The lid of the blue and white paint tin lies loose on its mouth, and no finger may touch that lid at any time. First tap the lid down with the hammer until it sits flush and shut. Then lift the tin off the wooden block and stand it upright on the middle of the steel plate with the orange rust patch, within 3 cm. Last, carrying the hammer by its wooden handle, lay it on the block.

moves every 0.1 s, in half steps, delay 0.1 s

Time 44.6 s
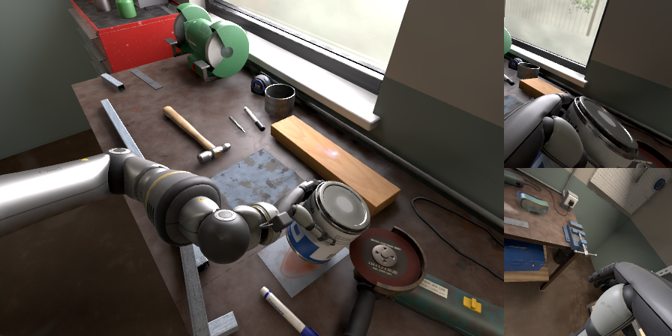C544 R448563156500600500598500481080t513490603i518589604m503590605r489590602l476588586e387568111 L531603325587548491485509402081t512505604i515397595m501398598r488401596l476406581e430602355

L483494490e498494504
L487494492e498496502
Lt503460499r502508503
hold
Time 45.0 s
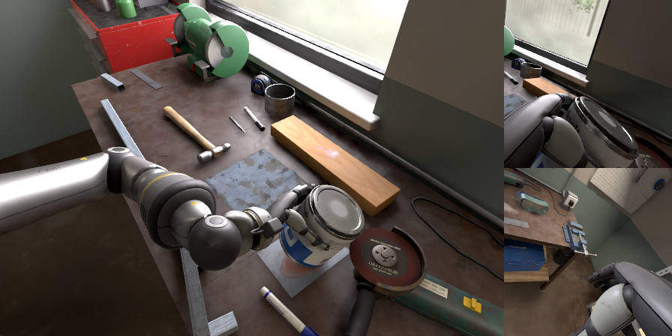C544 R448563156500600500598500481080t513490603i518589604m503590605r489590602l476588586e387568111 L529603323587548491485509402081t512506604i515398595m501398598r488401596l476406581e430601355

hold
L494502501
L490506503
L487508505500500498500
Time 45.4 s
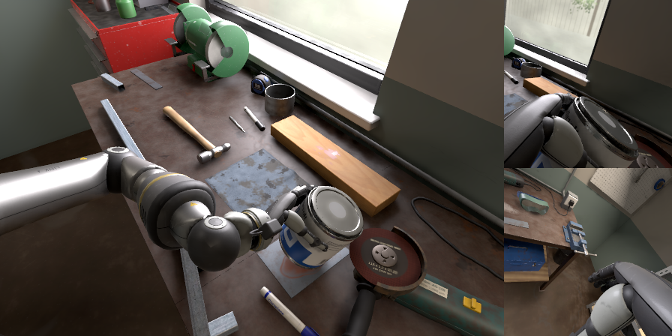C544 R448563156500600500598500481080t513490603i518589604m503590605r489590602l476588586e387568111 L528604323587548491485509402081t511506604i515398595m501398598r488401596l476406581e429601356

L483506506501500494500
L479508506501500492500
L477508504499500490500t505461499r501509504
L478508502499500488500
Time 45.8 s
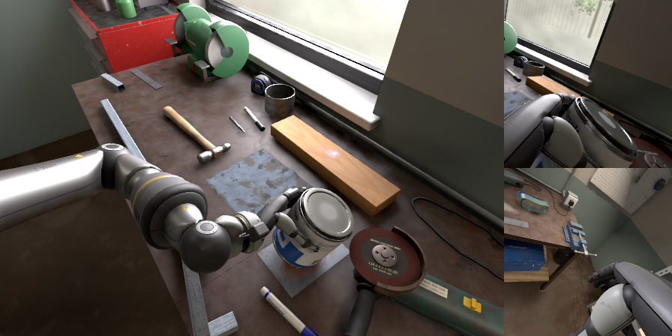C544 R448563156500600500598500481080t513490603i518589604m503590605r489590602l476588586e387568111 L525607325589544491485510402081t511506604i515398595m501398598r488401596l476406581e425601358

L478510502500500486500
L477512504500500486500i501517506r501511504e473516503
L478512502499500488500e470524499
L480512500497500488500e474520497
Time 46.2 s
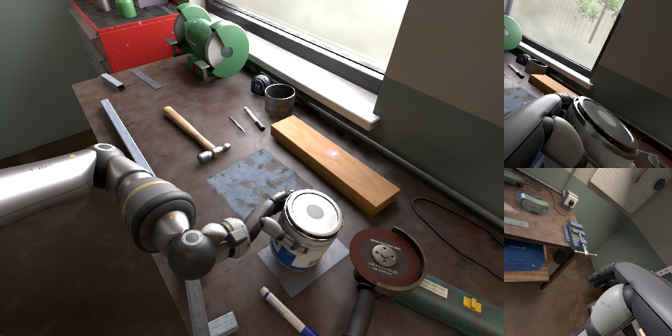C544 R448563156500600500598500481080t513490603i518589604m503590605r489590602l476588586e387568111 L520609325593534491486511402081t512506604i515398595m502399598r488401597l476406581e420602359

L484510500497500490500e478518498
L488508501499500494500e482518496
L494504499500500496500e487516494
L496502500t502460500r501509503
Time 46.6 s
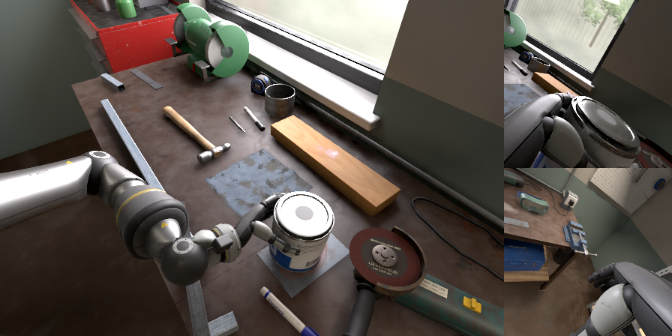C544 R448563156500600500598500481080t513490603i518589604m503590605r489590602l476588586e387568111 L517611325596528491487511401081t513506604i515398595m502399598r488402598l476406581e415606359

hold
hold
L500500500t501470502i501512505m501511503r501506502
Lt500490502i500504502m500504501r500502501
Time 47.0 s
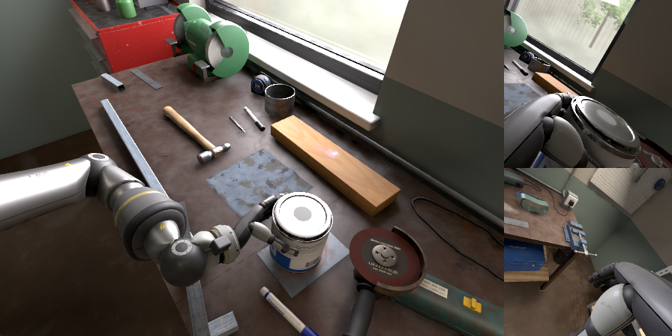C544 R448563156500600500598500481080t513490603i518589604m503590605r489590602l476588586e387568111 L517611325596527491487511401081t512507604i515398595m502399599r488402598l476406581e414608358

Lt501500500i500499500m500499500r500499500
Lt501500500i500499499m500499499r500499499
Lt501500500i500499499m500499499r500499499
Lt501500500i500499499m500499499r500499499l500498498
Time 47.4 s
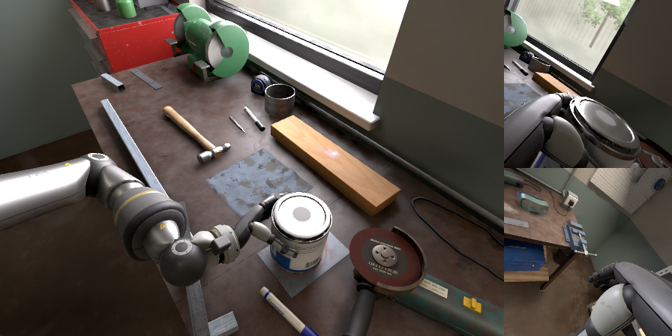C544 R448563156500600500598500481080t513490603i518589604m503590605r489590602l476588586e387568111 L517611326596527491487511401081t512509603i515396594m501398598r488401597l476406581e414608358

Lt499502498i500497497m500497497r500497498l500496497
Lt502509495i501496497m501494495r501493494l501495496
L500500500498500500500t499518489i502496497m501492494r501490492l498490489
Lt500519488i502497498l498492491
Li502498499m501497498r501495496
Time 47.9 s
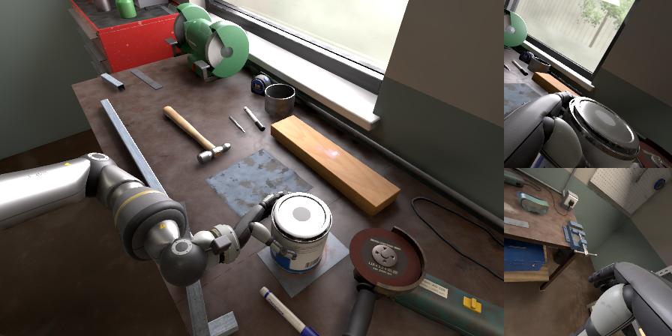C544 R448563156500600500598500481080t513490603i518589604m503590605r489590602l476588586e387568111 L517611326596527490487510401081t513518599i516393591m502392593r489394592l476401577e414608358

Ll499497497
Lt500502498
Li500499500
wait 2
L488498503e486508498
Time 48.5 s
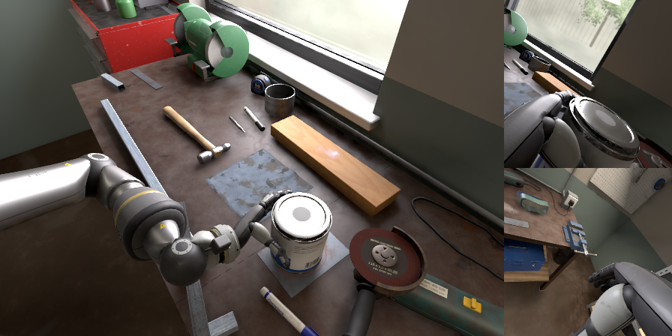C544 R448563156500600500598500481080t513490603i518589604m503590605r489590602l476588586e387568111 L517611325596527490487510401081t512531589i518390590m503389591r489389588l474395569e414608358

L475496507e470512499
L466488512e460510502
L460476512e457508503
L460462512e458512499
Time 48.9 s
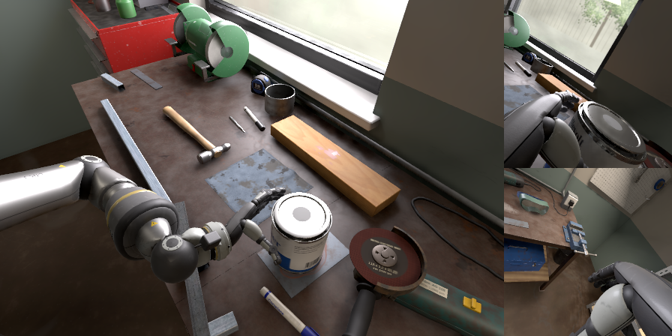C544 R448563156500600500598500481080t513490603i518589604m503590605r489590602l476588586e387568111 L512610327596527490487510401081t512531589i518390590m503389591r489389588l474395569e408609358

L462448514e465502504
L464434520502500502500
L465432524503502506500
L466440534507506513500
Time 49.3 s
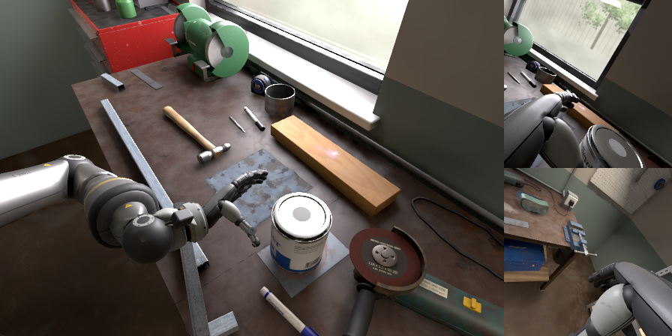C544 R448563156500600500598500481080t513490603i518589604m503590605r489590602l476588586e387568111 L504599330595528490487510401081t512531589i518390590m503389591r489389588l474395569e400608360

L464452548510510519500
L465464565513514526500
L463474578515516532500e425476506
L463478584516518536500
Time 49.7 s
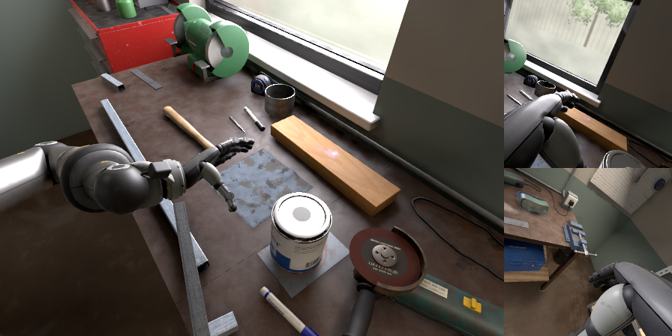C544 R448563156500600500598500481080t513490603i518589604m503590605r489590602l476588586e387568111 L496589340589542485477514404081t512531589i518390590m503389591r489389588l474395569e389602363

L463478584518518536500
L464484585518518536500
L464490585518518536500
L463498584516518534500
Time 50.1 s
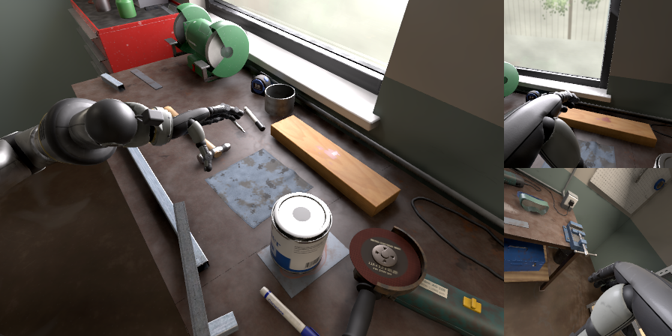C544 R448563156500600500598500481080t513490603i518589604m503590605r489590602l476588586e387568111 L487585359572567481460518410081t512531589i518390590m503389591r489389588l474395569e376596364

Re500500500 L460510586517518532500e472470503
L460526586515516532500
L460536586515516532500
L462542586515516530500
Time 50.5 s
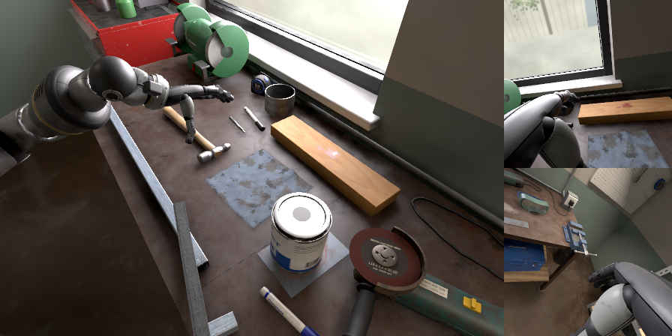C544 R448563156500600500598500481080t513490603i518589604m503590605r489590602l476588586e387568111 L478588378550584482444516418081t512531589i518390590m503389591r489389588l474395569e370590365

L462544586515514528500
L460544586515514530500
L460542586515514530500
L463544584513514528500
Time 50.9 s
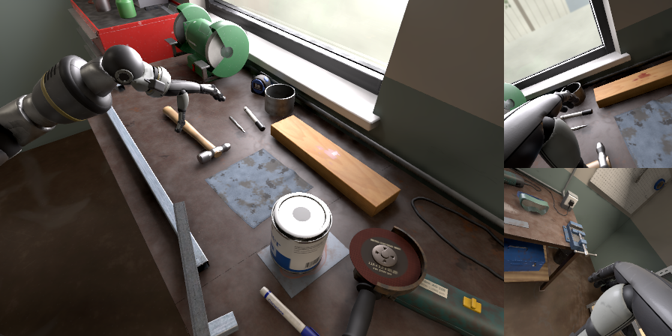C544 R448563156500600500598500481080t513490603i518589604m503590605r489590602l476588586e387568111 L468598397528595487432510427081t512531589i518390590m503389591r489389588l474395569e368586365

L465548581513514526500
L468552573512512521500e507482507
L471554561508508517500
L477552546505504511500
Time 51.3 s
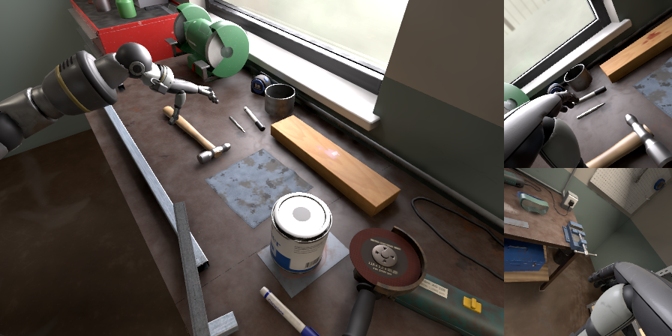C544 R448563156500600500598500481080t513490603i518589604m503590605r489590602l476588586e387568111 L460609415509599494424502435081t512531589i518390590m503389591r489389588l474395569e370582367

L484546532504502504500
L490534521
L492522513
L497512506
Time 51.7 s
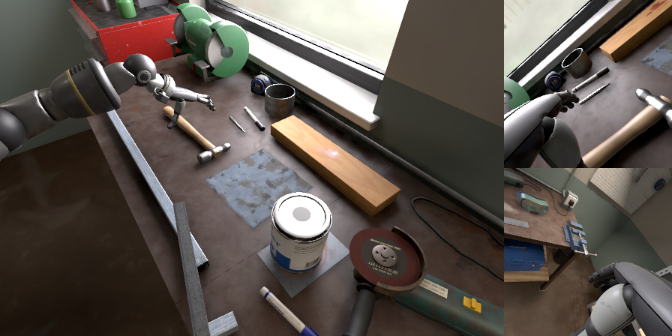C544 R448563156500600500598500481080t513490603i518589604m503590605r489590602l476588586e387568111 L456618423503600496422500437081t512531589i518390590m503389591r489389588l474395569e371583367

hold
L500500500
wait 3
Li500501501
Lt501497504i501506505m501503502r500507504l500501501
Lt501490509i502510509m501510508r500538509l501518515
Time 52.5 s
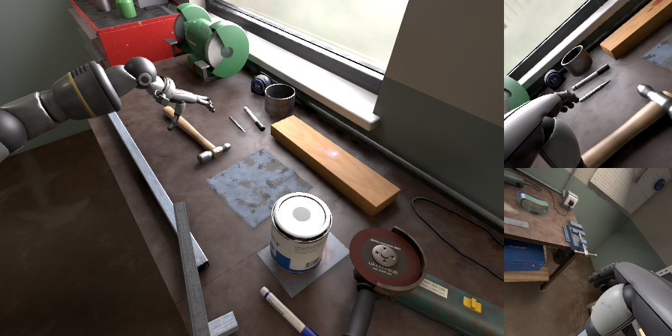C544 R448563156500600500598500481080t513490603i518589604m503590605r489590602l476588586e387568111 L455620423504600496422500437081t512531589i518390590m503389591r489389588l474395569e371584367

Lt502484512i502516512m502517512r501569491l505549517
Lt501484510i501517510m502517511r502566471l508568493
Lt501488506m501513507r501540462l507555468
Lt499494503r501513475l504527465
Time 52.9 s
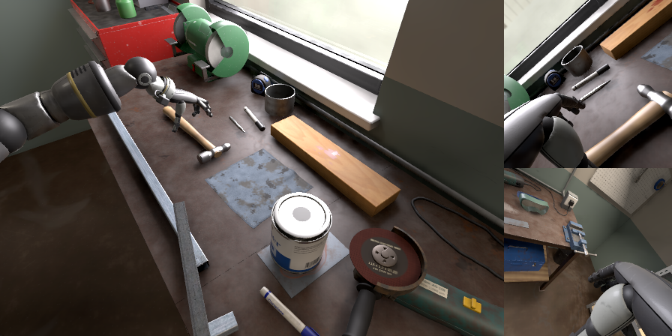C544 R448563156500600500598500481080t513490603i518589604m503590605r489590602l476588586e387568111 L455620423504600496422500437081t514517601i520405602m505404602r490454584l478441587e371584367

Ll501505482
Lr500500497
L500506500t499496501i500507501m500504500r500500496l500499497
L498518500t500493501i500511501m500507500
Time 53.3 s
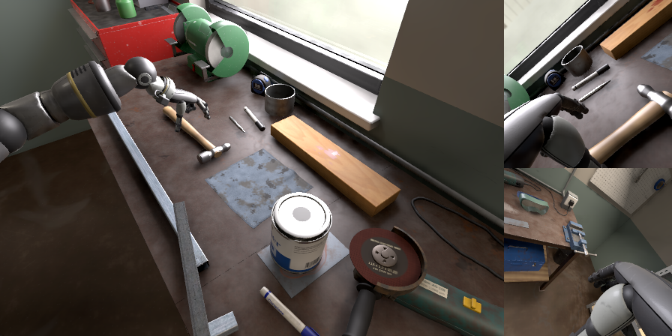C544 R448563156500600500598500481080t513490603i518589604m503590605r489590602l476588586e387568111 L455620423504600496422500437081t513511603i519411604m505410605r491466559l482468553e371584367

L498530500500500502500t500490501i501513501m500510500
L500536500t500488501i501511500m500511500
L500534500500502500500i500506500m500511500
L498530500i500505500m500511500
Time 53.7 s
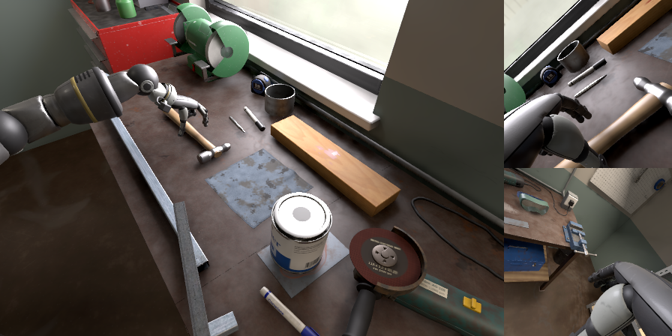C544 R448563156500600500598500481080t513490603i518589604m503590605r489590602l476588586e387568111 L455626423503600496422499437067t513502605i520425605m505420605r491466556l482467550e371585366

L498524500t500497498i500505500m500505500
L500514500t500494499i500504500m500504500
L502508500t500496500i500504500m500503500
Lt501482498i499510499m500511498r500500498l500500498
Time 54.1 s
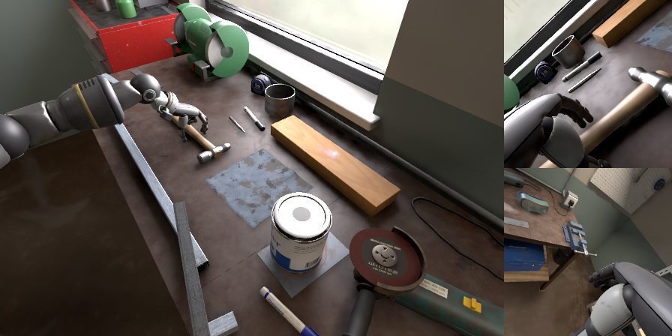C544 R448563156500600500598500481080t513490603i518589604m503590605r489590602l476588586e387568111 L455631423503600496422500437051t513494604i520431605m505429605r491466556l482467550e371587366

Lt500499500i500500501m500501500r501500500l501500500
Lt500501500i500498500r500500501
Lr500500501l500500501
Lt500503500
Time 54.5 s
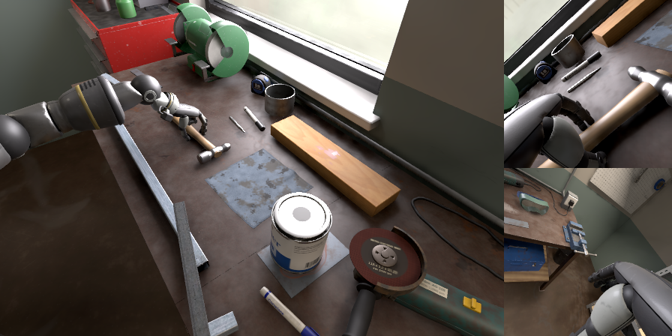C544 R448563156500600500598500481080t513490603i518589604m503590605r489590602l476588586e387568111 L455631423503600496422500437041t513487604i520434606m505434605r492466555l483467550e371587366

Lt500498500i500502500m500502500
Lt500494500i500505500m500505500
hold
Lt500495500i500505500m500505500
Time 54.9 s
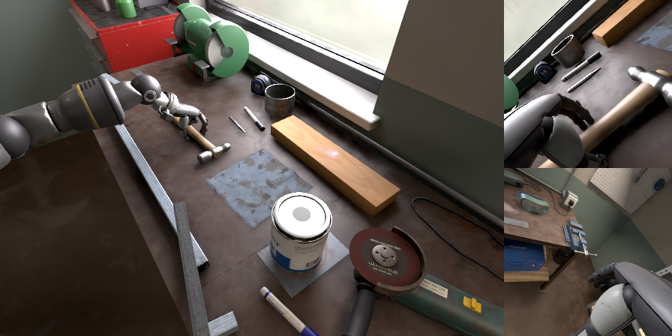C544 R448563156500600500598500481080t513490603i518589604m503590605r489590602l476588586e387568111 L455631423503600496422500437039t513487604i520435605m505435605r492466556l482467550e371587366

Lt500496500i500505500m500505500
Lt500496500i500505500m500505500
Lt500496500i500505500m500505500
Lt500496500i500505500m500505500
